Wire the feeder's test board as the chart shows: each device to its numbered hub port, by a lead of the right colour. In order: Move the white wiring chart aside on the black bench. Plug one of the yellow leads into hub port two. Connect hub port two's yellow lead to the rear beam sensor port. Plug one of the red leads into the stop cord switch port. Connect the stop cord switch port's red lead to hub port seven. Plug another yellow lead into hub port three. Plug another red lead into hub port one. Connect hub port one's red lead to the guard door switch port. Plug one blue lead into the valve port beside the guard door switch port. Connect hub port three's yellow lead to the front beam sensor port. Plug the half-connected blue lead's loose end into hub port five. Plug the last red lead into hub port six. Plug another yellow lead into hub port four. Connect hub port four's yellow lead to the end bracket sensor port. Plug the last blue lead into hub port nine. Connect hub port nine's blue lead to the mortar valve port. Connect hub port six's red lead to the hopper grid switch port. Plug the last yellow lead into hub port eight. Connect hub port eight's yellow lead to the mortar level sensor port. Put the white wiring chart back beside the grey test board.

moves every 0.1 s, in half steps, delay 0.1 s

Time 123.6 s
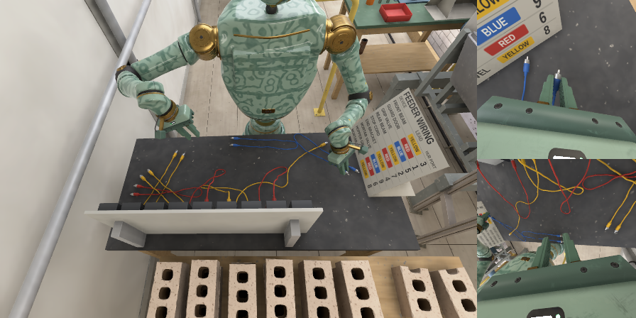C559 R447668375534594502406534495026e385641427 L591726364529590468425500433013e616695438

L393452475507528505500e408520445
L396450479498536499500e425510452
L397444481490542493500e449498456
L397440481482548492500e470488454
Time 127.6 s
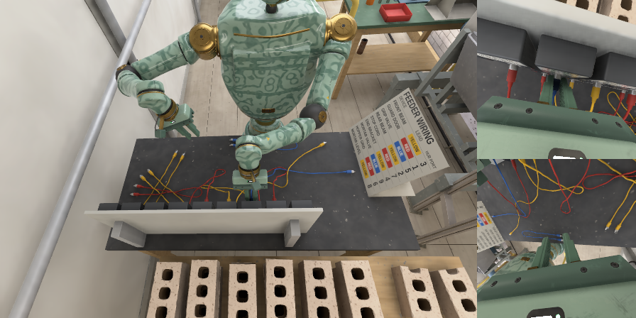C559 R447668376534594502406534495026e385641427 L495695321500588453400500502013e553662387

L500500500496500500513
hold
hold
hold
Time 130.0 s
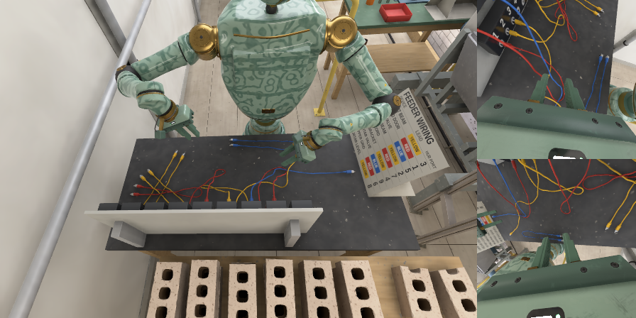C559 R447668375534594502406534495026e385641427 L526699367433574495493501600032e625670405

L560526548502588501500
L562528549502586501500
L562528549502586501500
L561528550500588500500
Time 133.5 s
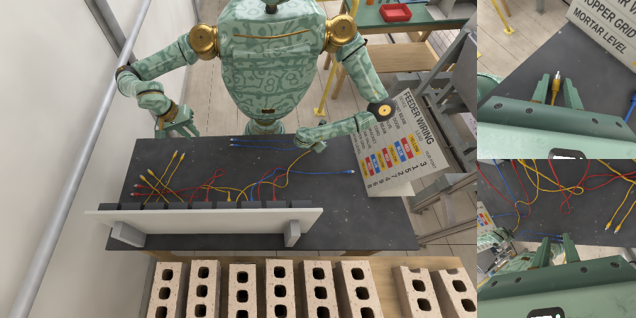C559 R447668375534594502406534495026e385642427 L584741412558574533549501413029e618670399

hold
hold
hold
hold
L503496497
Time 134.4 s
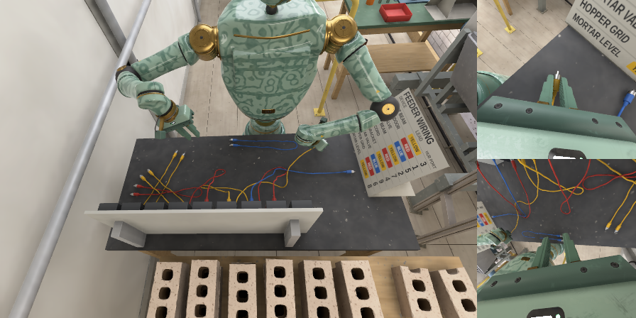C559 R447668375534594502406534495026e385642427 L584735412556576534551501414013e620667398

L457442479487448516500
L444448473480434520500
L437452468476424520500e534478517
L434454467471420518500
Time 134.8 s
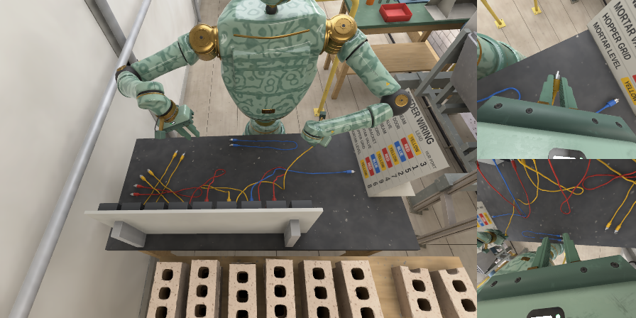C559 R447668375534594502406534495026e385642427 L574724407532585542580499440013e625658397

L432454466468420514500
L432454466467420510500
L433454464467418505500
L442460457474418500500
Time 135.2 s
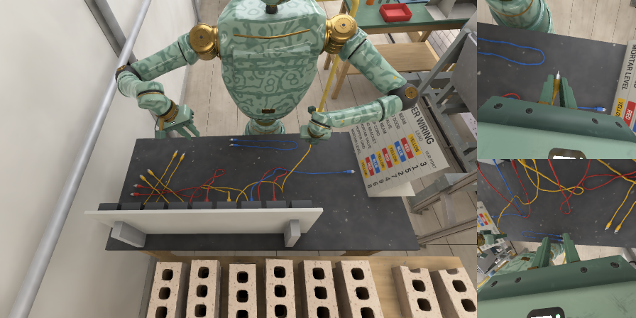C559 R447668375534594502406534495026e385641427 L561715401505594533599499488013e629654399

L449466447481416498500
L462476436489416500500
L474484425496414500500
L480488420501414503500
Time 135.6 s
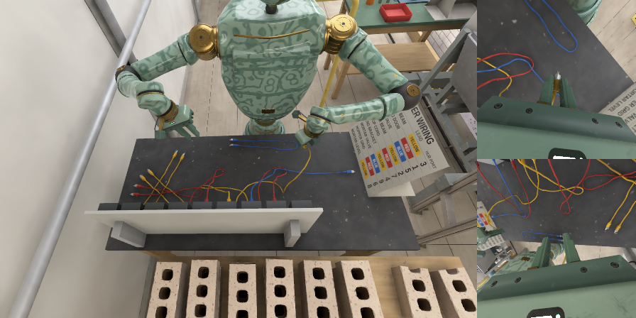C559 R447668375534594502406534495026e385641427 L550708388490598516584500554013e627650395

L479486417502412505500
L479486417500412504500
L480488420500414504500
L480488420500414504500e482498486
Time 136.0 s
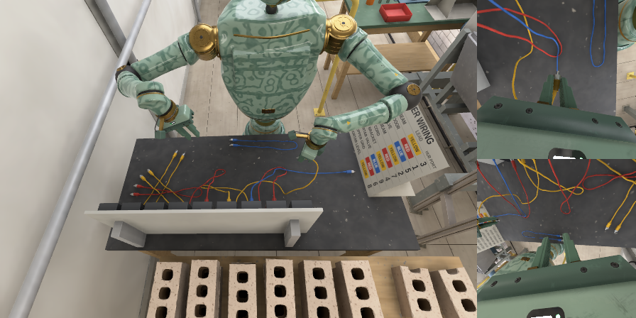C559 R447668375534594502406534495026e385641427 L546706370480598508536500593013e625647392

L479488417498412504500e479498484
L479488417498412504500
L481488418496412505500
L481488422495414507500
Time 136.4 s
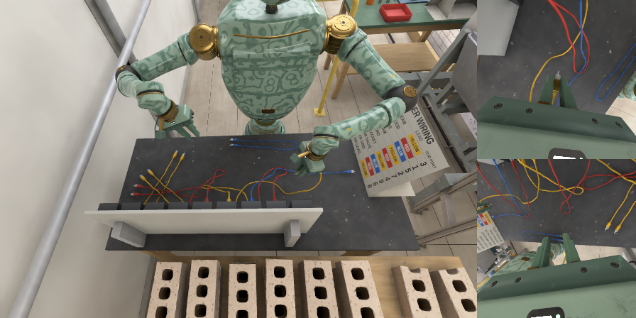C559 R447668375534594502406534495026e385641427 L541703352476597494473499596013e620646389

L483486429492416508500
L484482447486416511500
L486480468478418515500
L487478490468422519500
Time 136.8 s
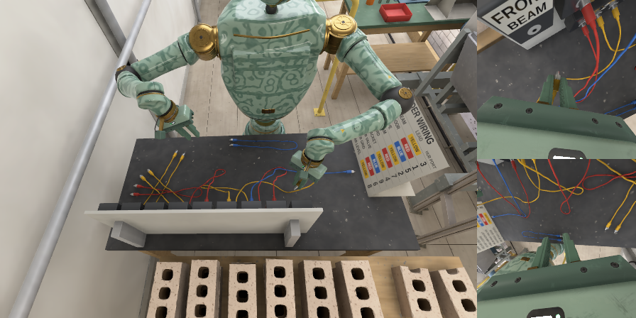C559 R447668375534594502406534495026e385641427 L537700339480594474422501563013e614644385

L490474502462426518500
L492476503459434513500
L492480492464442508500
L494488473474458504500
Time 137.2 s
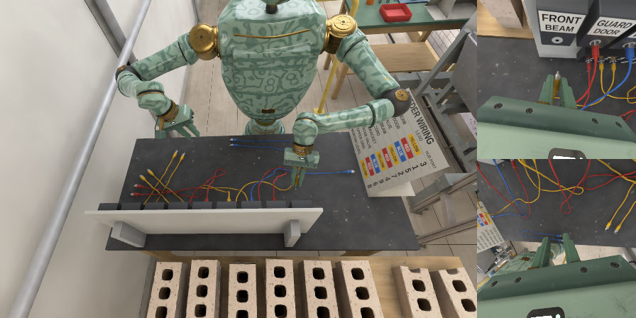C559 R447668375534594502406534495026e385641427 L535695338491581442401501517013e612645384

L497494457487476501500
L501500457
L501500468
L501500483
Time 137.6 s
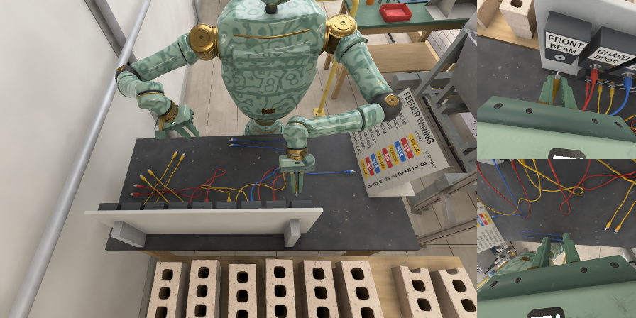C559 R447668375534594502406534495026e385641427 L535695330500576435400501501013e606647382

L500500496499500502500
hold
hold
hold
hold
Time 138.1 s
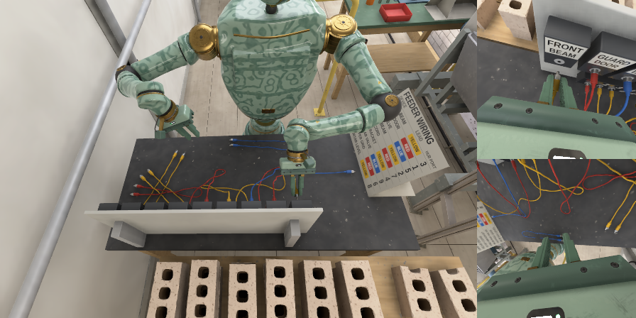C559 R447668375534594502406534495026e385641427 L535695329499576435400500501013e605647382

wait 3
L501502494498502499500
L502506486
L502506481500502500500
L501500478
L501498478
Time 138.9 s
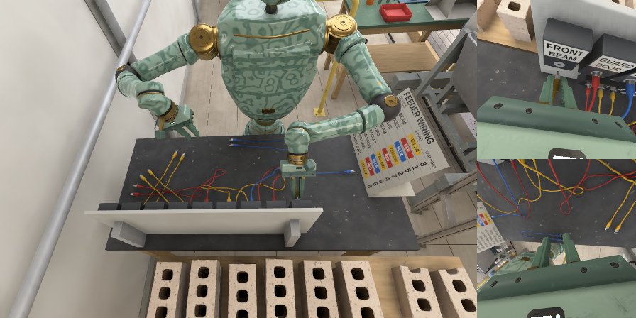C559 R447668375534594502406534495026e385641427 L535696326499575434400500502013e605647382

L501498478
L500500476
L500498474
L501498478
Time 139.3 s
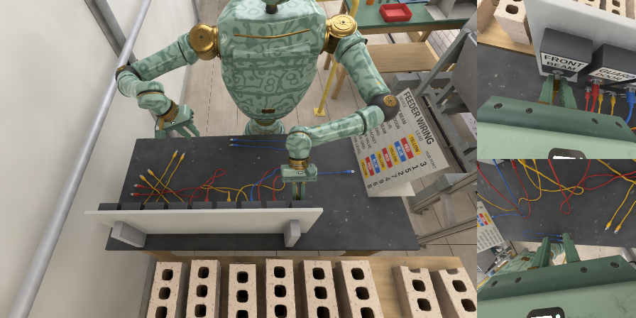C559 R447668375534594502406534495026e385641427 L535696322499576435400500502013e604647381

hold
hold
hold
L501498494
L500500500497500501513
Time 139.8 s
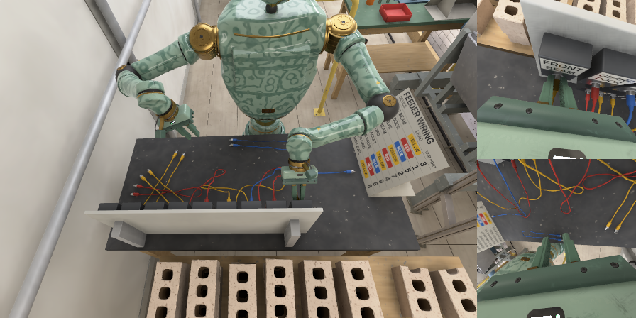C559 R447668376534594502406534495026e385641427 L535696321499576435400500502013e603647381

hold
L500500500498500499500
hold
L501496503
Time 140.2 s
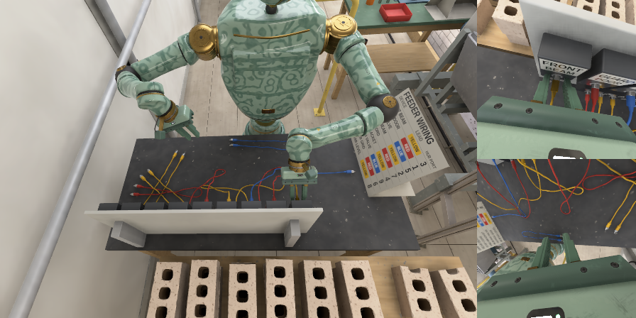C559 R447668375534594502406534495026e385641427 L535696320499576435400500502026e603647381

L501492507
L500486515
L500476530
L500466546
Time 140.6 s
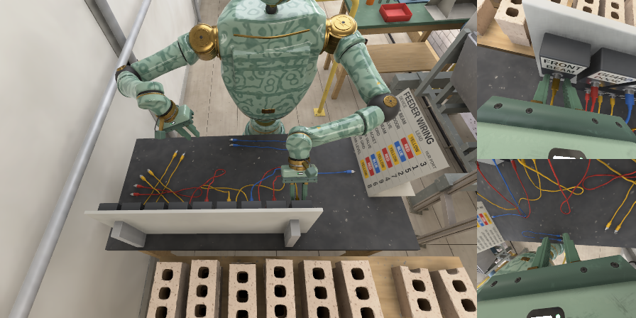C559 R447668375534594502406534495026e385641427 L535695322499575434400501502026e604647381

L501458564
L505458579502500501500
L520460580507500503500e535470509
L536464577515502506500e551466518
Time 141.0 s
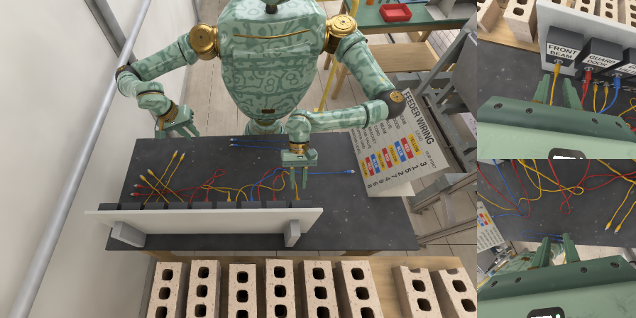C559 R447668375534594502406534495026e385641427 L535688332499575434400500502026e608644382

L560468568524502510500e576466535
L579472560531502514500
L589474556535504515500
L589476556537506516500
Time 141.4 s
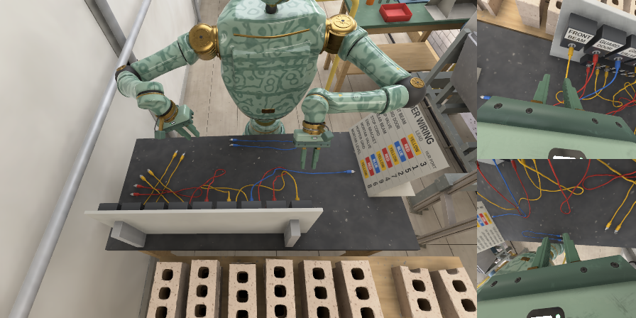C559 R447668375534594502406534495026e385641427 L547680349492584446400493503026e623637389

L592474555539508517500
L590474554537508516500
L590474554537508516500
L590472554537510516500
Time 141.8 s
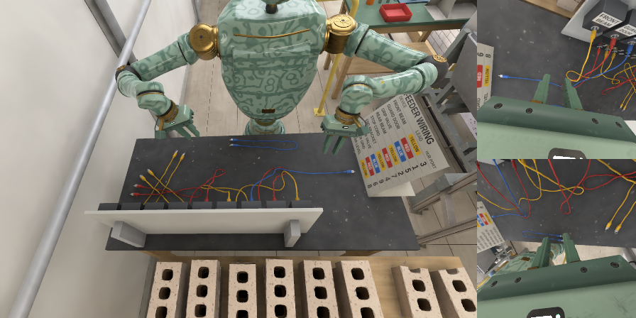C559 R447668375534594502406534495026e385641427 L566675360480593470402480505026e642632407

L586474553535510515500
L579476549531510514500
L560482537524510510500
L540488524517506507500
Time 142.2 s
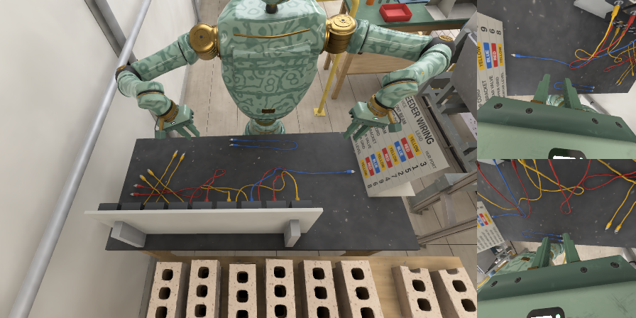C559 R447668375534594502406534495026e385641427 L583669370469595494405469505026e651629424

L519494511510504502500
hold
hold
hold
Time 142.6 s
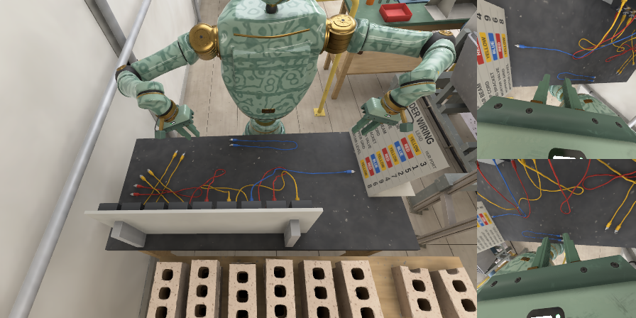C559 R447668375534594502406534495026e385641427 L589668373466594502406466506026e653628427

hold
B499506500
B498515500
L506500502 B497526500
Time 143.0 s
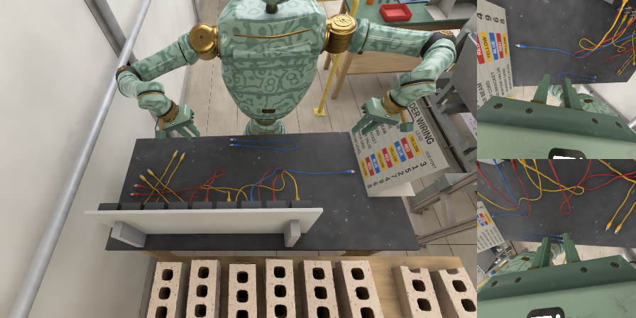C559 R448668375534594502406534495026e386641427 L590667373466594502406466506026e653628427

B497535500
B496542499
B495546499
B495548499
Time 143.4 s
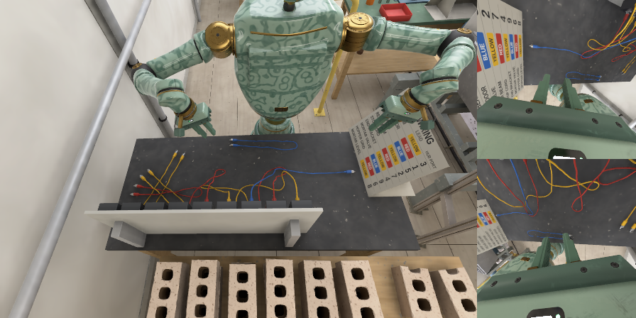C559 R461668376534594502406534495026e400641428 L603668375466594502406466506026e667628429

B495545500
B496540500
B497532500
B498522499
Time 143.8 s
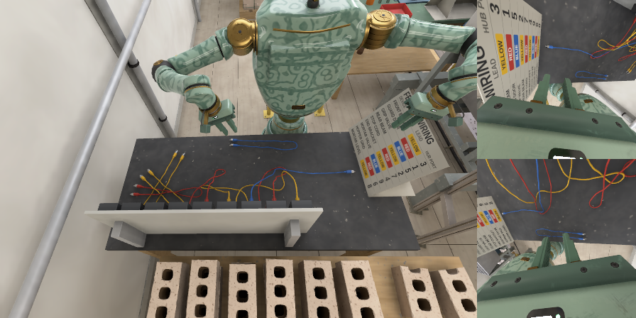C559 R480668379534594502406534495026e418641430 L622668377466594502406466506026e686628430

B498511500
hold
hold
hold
